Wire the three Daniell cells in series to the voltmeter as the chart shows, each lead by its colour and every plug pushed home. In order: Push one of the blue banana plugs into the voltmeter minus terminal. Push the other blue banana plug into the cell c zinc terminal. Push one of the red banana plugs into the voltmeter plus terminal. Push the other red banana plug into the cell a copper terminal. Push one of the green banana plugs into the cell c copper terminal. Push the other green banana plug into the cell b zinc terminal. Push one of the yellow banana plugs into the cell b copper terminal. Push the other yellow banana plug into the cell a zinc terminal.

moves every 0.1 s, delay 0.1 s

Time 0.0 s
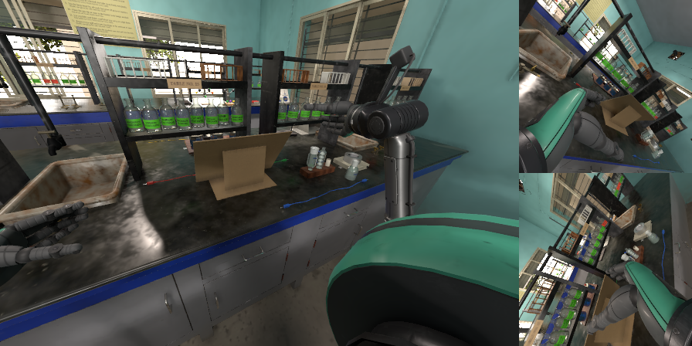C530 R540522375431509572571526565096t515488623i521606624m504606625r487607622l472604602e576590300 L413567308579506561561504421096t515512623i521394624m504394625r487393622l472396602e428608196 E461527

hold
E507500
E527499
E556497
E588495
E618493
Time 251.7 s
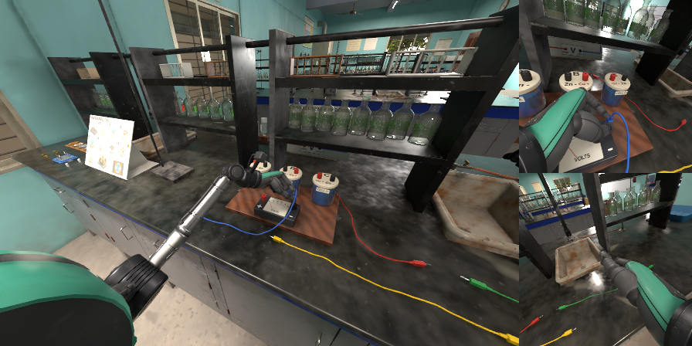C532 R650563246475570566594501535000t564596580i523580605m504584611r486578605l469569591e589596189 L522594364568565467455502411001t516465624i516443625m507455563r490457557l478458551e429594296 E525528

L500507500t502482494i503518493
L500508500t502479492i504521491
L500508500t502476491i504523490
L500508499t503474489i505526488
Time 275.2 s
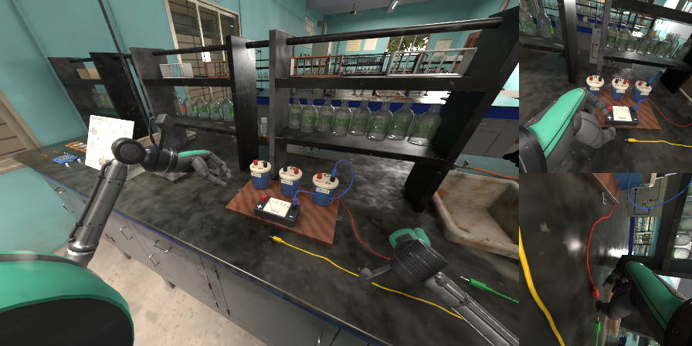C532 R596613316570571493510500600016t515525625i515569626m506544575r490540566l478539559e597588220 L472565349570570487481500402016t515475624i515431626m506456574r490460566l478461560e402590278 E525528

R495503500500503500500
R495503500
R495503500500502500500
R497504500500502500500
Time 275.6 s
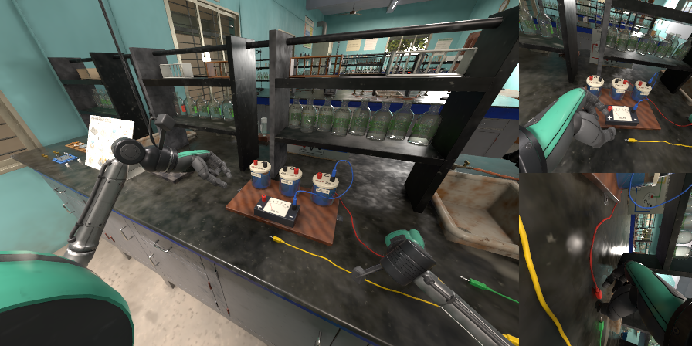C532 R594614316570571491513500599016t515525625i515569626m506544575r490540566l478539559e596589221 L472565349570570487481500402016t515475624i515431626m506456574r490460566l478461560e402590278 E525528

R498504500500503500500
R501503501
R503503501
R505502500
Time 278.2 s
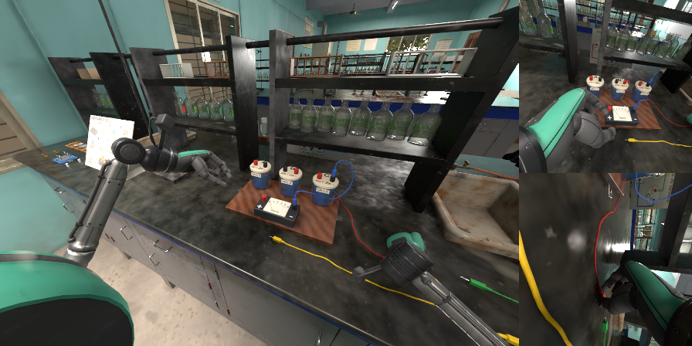C532 R597618316570571489516500599002t515535625i515560627m506544575r490540566l478539559e595590221 L472565349570570487481500402016t515475624i515431626m506456574r490460566l478461560e402590278 E525528

R501501500t501509497i502489496m500500497r500501498l501500498
Rt501512496i502487495r500500497
Rt501511496i502489496m500500497r500500497l501500497
Rt501512496i502488496m500500497r500500497
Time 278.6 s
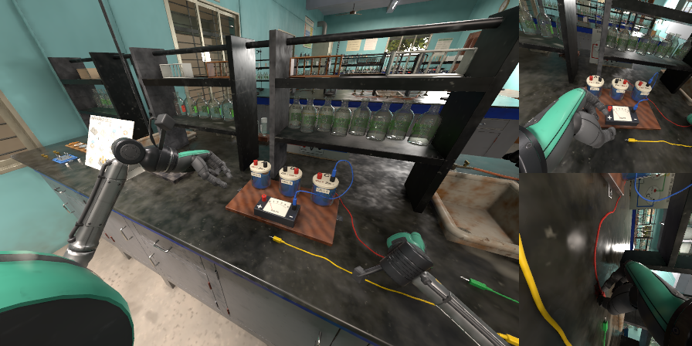C532 R597618316570571489516500599000t515536624i516558626m506544572r490540564l479539558e595590221 L472565349570570487481500402016t515475624i515431626m506456574r490460566l478461560e402590278 E525528

Rm500500497r500500497l501500498
Rm500500497r500500497l500500498
Rm500500497l500500498
Rm500500497r500501497l500501498
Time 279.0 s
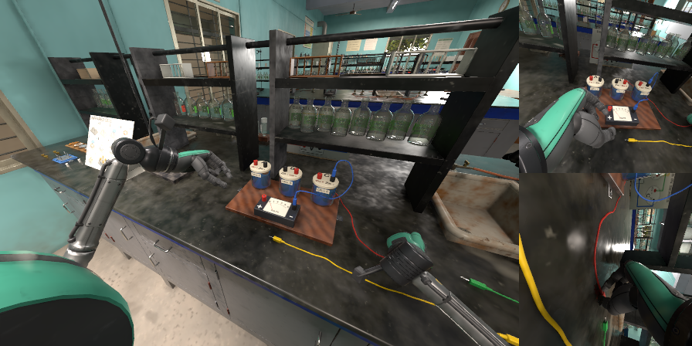C532 R597618316570571489516500599000t515536624i516558626m507544568r490540560l479539555e595590221 L472565349570570487481500402016t515475624i515431626m506456574r490460566l478461560e402590278 E525528

R500499499t502512496i502486495m500500497l500501498
R500490497t502515495i503484494m500500497r500501498l500501498
R499477494t502513496i502486495m500500497r500501498
R498461491t501508497i501491497m500501498l500501499
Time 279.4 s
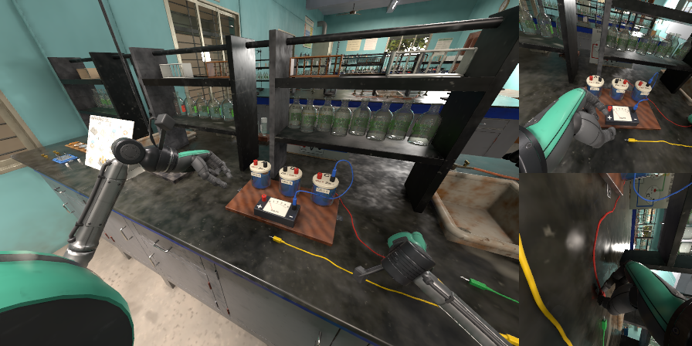C532 R597615315570571488516500599000t515536624i516558626m507544565r490541557l478541552e595590221 L472565349570570487481500402016t515475624i515431626m506456574r490460566l478461560e402590278 E525528

R496452488t501507498i501493498r500502499
R496446486501500502500t502509497i502491497
R496444484501501504500t502511497i502490497
R496443480501501509500t502512496i502488495
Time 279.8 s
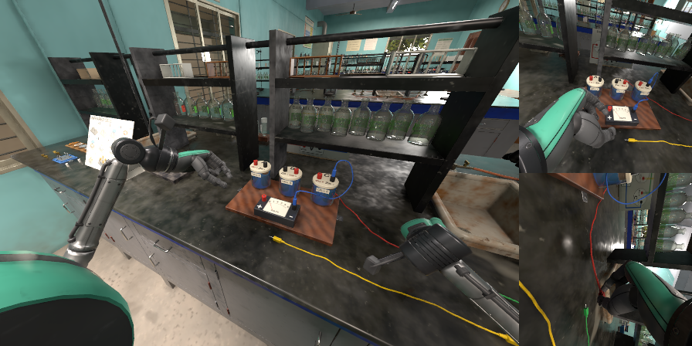C532 R595597310568572490516499599001t515536624i516558626m507545563r490543556l478541551e598586221 L472565349570570487481500402016t515475624i515431626m506456574r490460566l478461560e402590278 E525528

R495444477502501514500t502514496i502486495e508488506
R495445474503500517500t502515495i502485494
R495445473503501519500e509485508
R495445472503501520500i503484494e523466501
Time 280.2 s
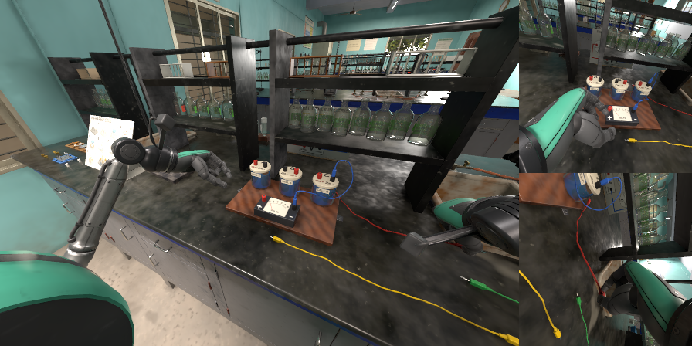C532 R593575301554584492516499599000t516536624i516558626m507545563r490543556l478541551e601582223 L472565349570570487481500402016t515475624i515431626m506456574r490460566l478461560e402590278 E525528

R495445472503501520500e533450491
R496445471504501520500e531447485
R496446470504501521500e523455484
R496446471503501521500e517462486
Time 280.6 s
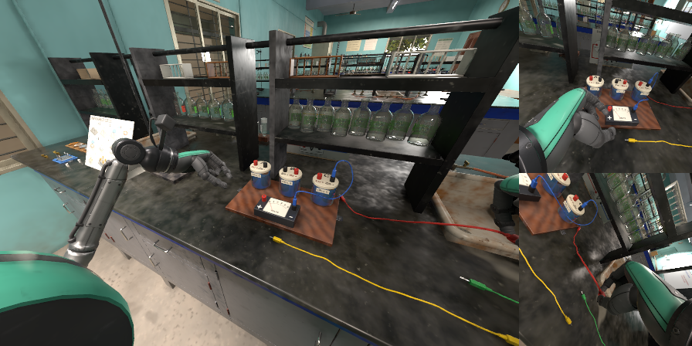C532 R590554290530595496517498598000t516536624i518558626m507545563r490543556l478541551e612566221 L472565349570570487481500402016t515475624i515431626m506456574r490460566l478461560e402590278 E525528

R496446471503500521500e512465487
R495446472503500521500e511466483
R495448472504500520500e509466479
R494455478504501520500e507471477
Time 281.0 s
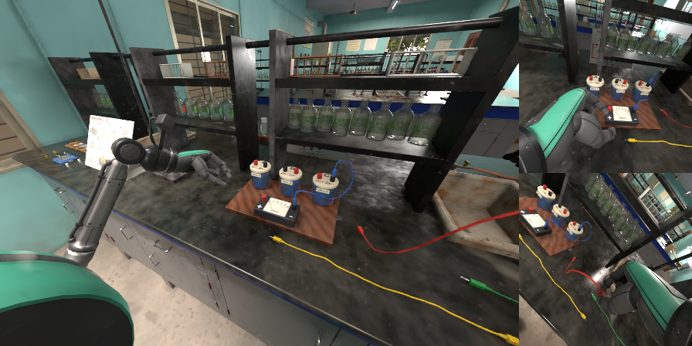C532 R587534279503600500518499598000t516536624i518558626m507545563r490543556l478541551e617551214 L472565349570570487481500402016t515475624i515431626m506456574r490460566l478461560e402590278 E525528

R490466488504501521500e504478480
R483487508503500519500e502487485
R477507528503500516500t503516494e500500499
R472521540502500512500e498509515
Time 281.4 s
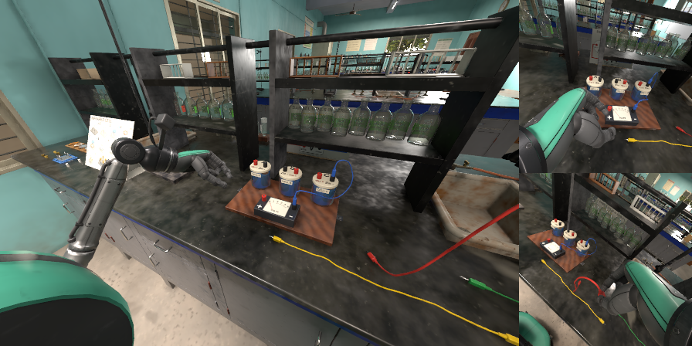C532 R581524278478597505519499598000t516536624i518558626m507545563r490543556l478541551e619542207 L472565349570570487481500402016t515475624i515431626m506456574r490460566l478461560e402590279 E525528

R470525544501500509500
R469525544501500507500
R469525543502501506500
R469525543502501505500
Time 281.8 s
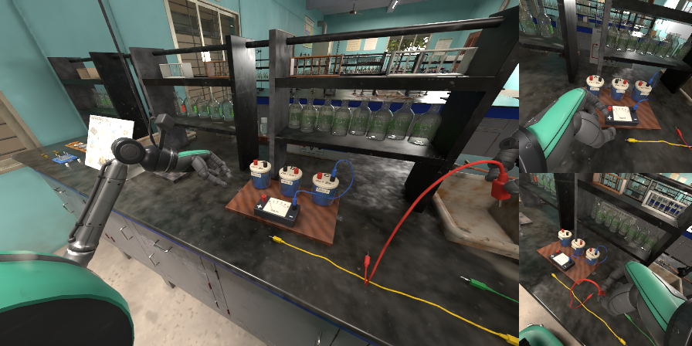C532 R569533294466594506519500598000t516536624i518558626m507545563r490543556l478541551e618546216 L472565349570570487481500402016t515475624i515431626m506456574r490460566l478461560e402590278 E525528

R469525543502501504500
R468525543502500504500
R468526543502500505500
R469526544501501505500
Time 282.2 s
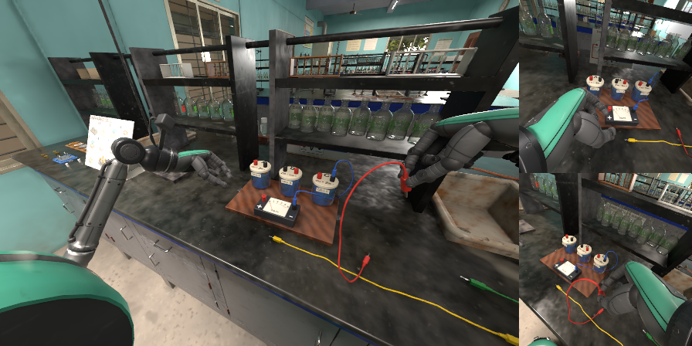C532 R556543312460591508519500598000t516536624i518558626m507545563r490543556l478541551e613552229 L472565349570571487481500402016t515475624i515431626m506456574r490460566l478461560e402590278 E525528

R469526543501501505500t504515495i501484494
R469525543502501505500
R469525543502501505500
R469525543502501505500
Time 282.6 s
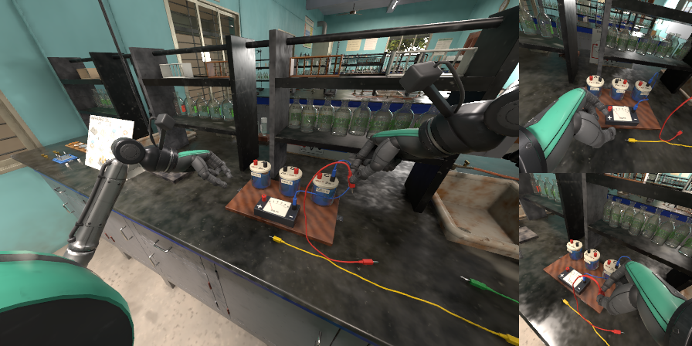C532 R543553329453588509520501598000t517536624i516558626m507545563r490543556l478541551e606557242 L472565349570571487481500402016t515475624i515431626m506456574r490460566l478461560e402590278 E525528

R469526543502501505500
R469526543502501505500
R469526543502500505500e472508523
R469525543502500505500t500515494i502485494e471506522
